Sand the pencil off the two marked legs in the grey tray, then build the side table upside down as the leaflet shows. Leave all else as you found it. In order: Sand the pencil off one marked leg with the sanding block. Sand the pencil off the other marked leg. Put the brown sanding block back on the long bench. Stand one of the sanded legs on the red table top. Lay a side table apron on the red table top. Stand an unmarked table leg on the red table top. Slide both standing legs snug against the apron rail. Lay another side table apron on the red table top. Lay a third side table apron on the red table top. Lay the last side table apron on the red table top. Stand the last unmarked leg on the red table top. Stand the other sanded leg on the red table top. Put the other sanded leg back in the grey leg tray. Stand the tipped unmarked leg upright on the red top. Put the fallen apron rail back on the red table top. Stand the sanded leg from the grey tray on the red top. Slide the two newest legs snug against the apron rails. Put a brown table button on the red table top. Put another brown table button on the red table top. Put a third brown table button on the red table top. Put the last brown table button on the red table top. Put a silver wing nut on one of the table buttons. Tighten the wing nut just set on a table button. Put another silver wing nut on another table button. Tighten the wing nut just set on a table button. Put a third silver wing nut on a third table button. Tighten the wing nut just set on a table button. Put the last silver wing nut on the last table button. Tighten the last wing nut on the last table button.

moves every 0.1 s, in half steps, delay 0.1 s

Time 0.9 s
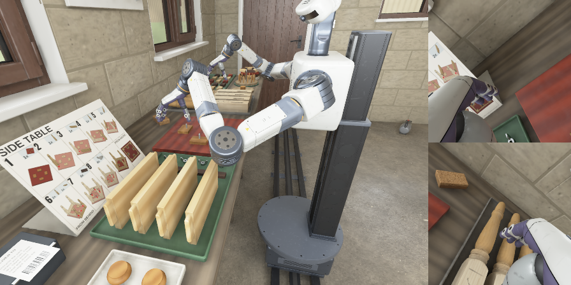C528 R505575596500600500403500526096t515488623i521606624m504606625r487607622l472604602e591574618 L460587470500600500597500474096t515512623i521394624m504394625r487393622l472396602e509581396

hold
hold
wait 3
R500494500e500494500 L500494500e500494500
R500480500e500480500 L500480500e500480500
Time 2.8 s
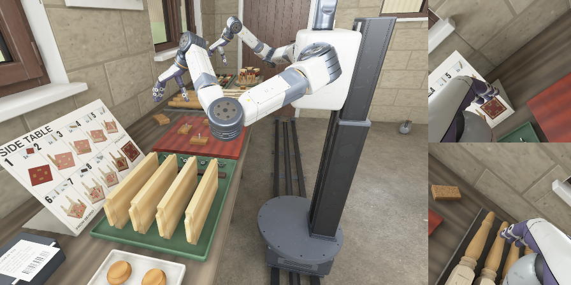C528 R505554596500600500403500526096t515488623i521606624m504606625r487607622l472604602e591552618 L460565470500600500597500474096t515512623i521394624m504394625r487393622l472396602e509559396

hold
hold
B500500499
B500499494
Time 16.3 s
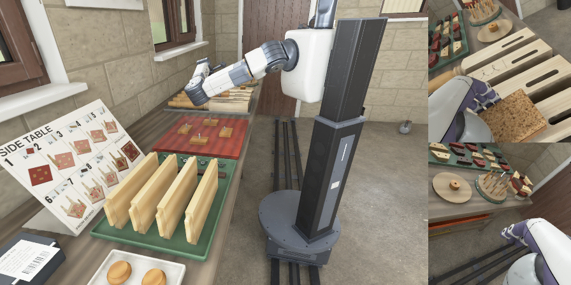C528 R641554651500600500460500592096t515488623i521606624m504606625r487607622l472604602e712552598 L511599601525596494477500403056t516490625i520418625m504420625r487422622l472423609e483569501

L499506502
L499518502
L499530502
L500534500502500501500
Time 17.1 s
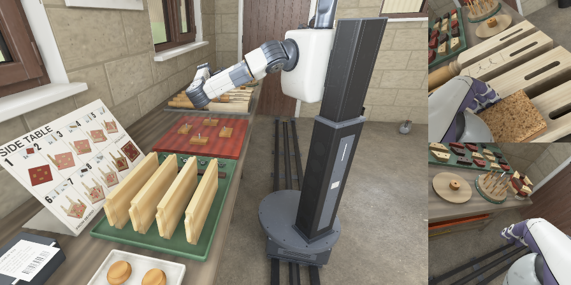C528 R641554651500600500460500592096t515488623i521606624m504606625r487607622l472604602e712552598 L511607602525597494477500403056t514490624i521419625m504420625r487421622l472423609e485572501

hold
hold
L484504505
L454506510
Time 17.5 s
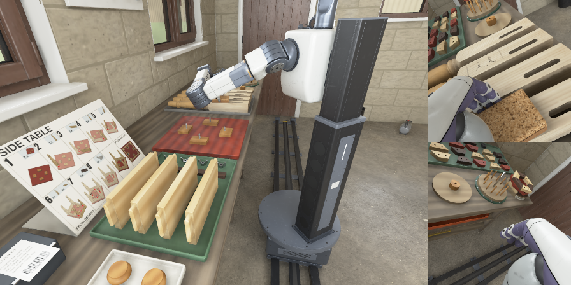C528 R641554651500600500460500592096t515488623i521606624m504606625r487607622l472604602e712552598 L511608602525597494477500403056t515490625i521419625m504420625r488421622l472423609e485572500

L438508515
L445508513
L472510506
L501510498
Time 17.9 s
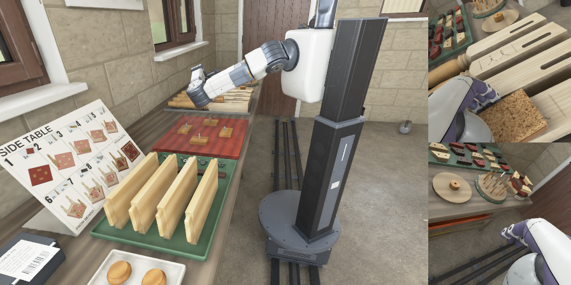C528 R641554651500600500460500592096t515488623i521606624m504606625r487607622l472604602e712552598 L501608604525597494477500403056t515490625i521419625m504420625r488421622l472423609e485571503

L532510492
L559512485
L577512481
L584512479
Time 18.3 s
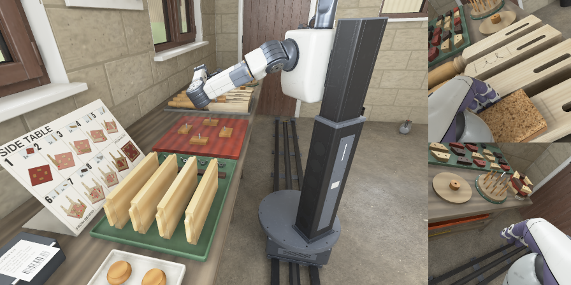C528 R641554651500600500460500592096t515488623i521606624m504606625r487607622l472604602e712552598 L508608603525597495477500403056t515490625i521419625m504420625r488421622l472423609e485572502

L576512480t502456488l499503500
L559512485
hold
L501512498
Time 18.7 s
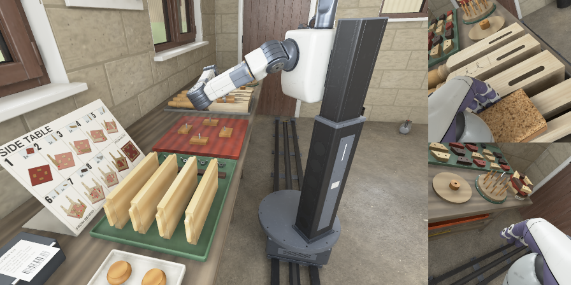C528 R641554651500600500460500592096t515488623i521606624m504606625r487607622l472604602e712552598 L520608600525597495477500403056t515490625i521419625m504420625r488421622l471423609e485574500

L469512504l500501500
L440512512
L421512517
L415512518
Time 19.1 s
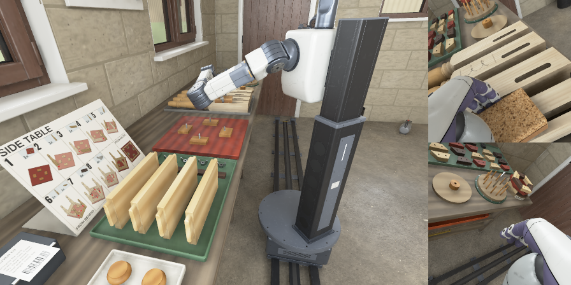C528 R641554651500600500460500592096t515488623i521606624m504606625r487607622l472604602e712552598 L514609601525597495477501403056t517490625i521419625m504420625r488422621l472424609e485573500

L425512515
L440512512
hold
L500512500t498457488l501501500
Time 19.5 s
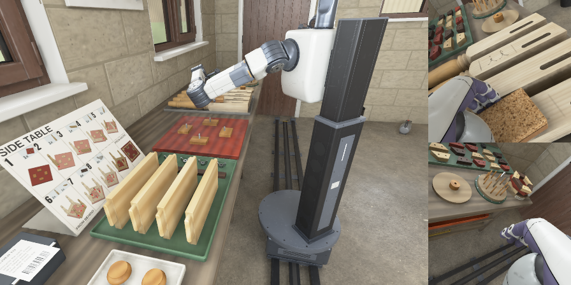C528 R641554651500600500460500592096t515488623i521606624m504606625r487607622l472604602e712552598 L501609604525597495477501403056t517490625i521419625m504420625r488422621l472424609e485572502

L532512492
L559512485
L577512481
L584512479
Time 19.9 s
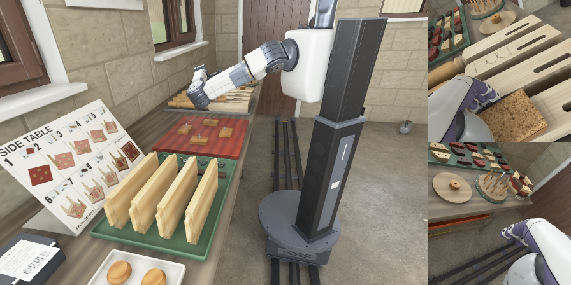C528 R641554651500600500460500592096t515488623i521606624m504606625r487607622l472604602e712552598 L508608603525597495477501403056t515490624i521419625m504420625r488421622l472423609e485572501

L576512480
L558512484
hold
L501512498
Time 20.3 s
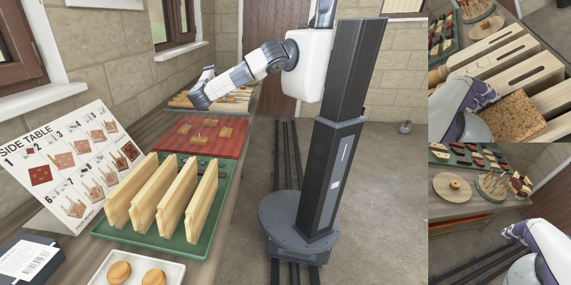C528 R641554651500600500460500592096t515488623i521606624m504606625r487607622l472604602e712552598 L520608600525597495477500403056t515490624i521419625m504420625r488421622l472423609e486574500

L470512507t502456488l500503500
L442512513
L423512519
L415512518
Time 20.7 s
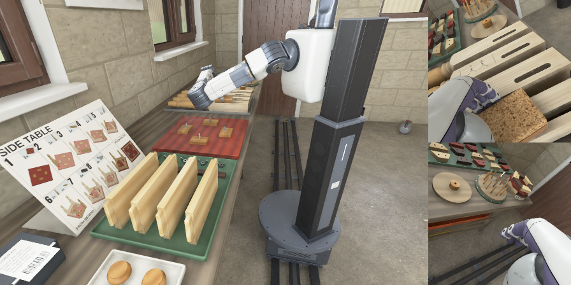C528 R641554651500600500460500592096t515488623i521606624m504606625r487607622l472604602e712552598 L514609601525597495477500403056t517490625i521419625m504420625r488422621l472424609e486574500

L425512515t499456488m500512498l501500500
L441512510
hold
L498512499l500502500
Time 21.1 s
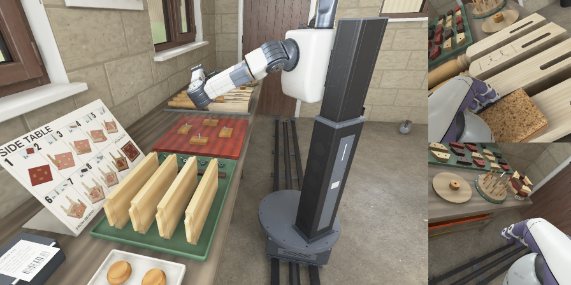C528 R641554651500600500460500592096t515488623i521606624m504606625r487607622l472604602e712552598 L502609604525597495477501403056t517490625i521419625m504420625r488422621l473423609e485572503

L530512493
L558512487
L579512480
L585512477
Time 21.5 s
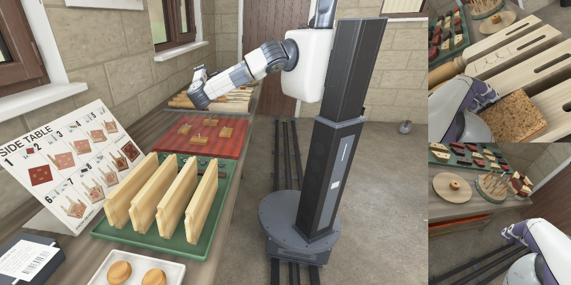C528 R641554651500600500460500592096t515488623i521606624m504606625r487607622l472604602e712552598 L508609603525597495477501403056t516490624i521419625m504420625r488422621l472424609e485573502

L576512480
L559512485
hold
L501512498
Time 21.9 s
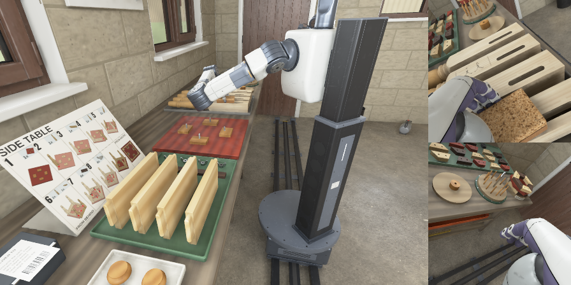C528 R641554651500600500460500592096t515488623i521606624m504606625r487607622l472604602e712552598 L520608600525597495477501403056t516490624i521419625m504420625r488422622l472423609e486574499

L470512507
L442512513
L436512514
hold
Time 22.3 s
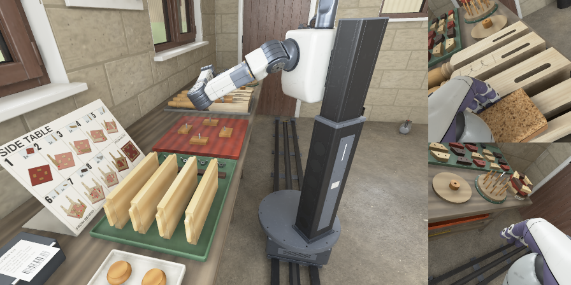C528 R641554651500600500460500592096t515488623i521606624m504606625r487607622l472604602e712552598 L514609601525597495477501403056t516490624i521419625m504420625r488422621l472424609e486574500

L483512502
hold
L498512499
L499498502500500500500
L500484500
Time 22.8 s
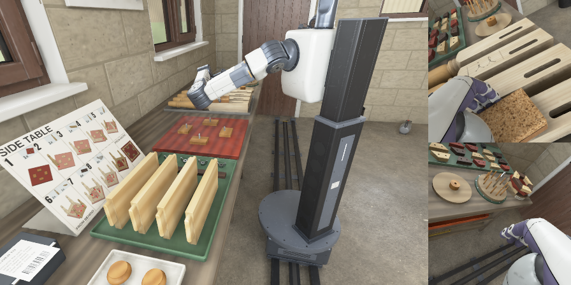C528 R641554651500600500460500592096t515488623i521606624m504606625r487607622l472604602e712552598 L511609602525597495477501403056t516490624i521419625m504420625r488422622l472424609e485573501

L502466504
L510456530500502497500
L516458561499502494500
L523476588499504494500
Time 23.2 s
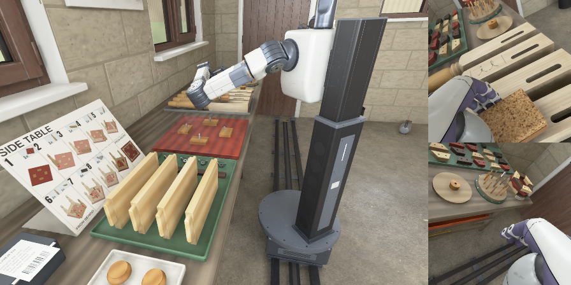C528 R641554651500600500460500592096t515488623i521606624m504606625r487607622l472604602e712552598 L511603603525597495477501403056t516490624i521419625m504420625r488422622l472424609e485572503

L525492602500502497500
L525500608t499456488m501513497l500501500
L527498606
L525496602500498503500
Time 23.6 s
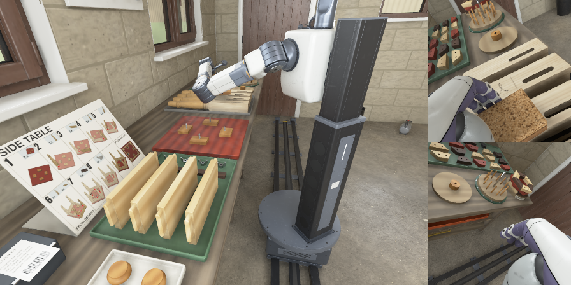C528 R641554651500600500460500592096t515488623i521606624m504606625r487607622l472604602e712552598 L516601622528596494475501403056t516490624i521419625m504420625r488422622l472424609e492572522

L526496598499498504500
L519506577501498506500
L513516553
L503528525500498503500
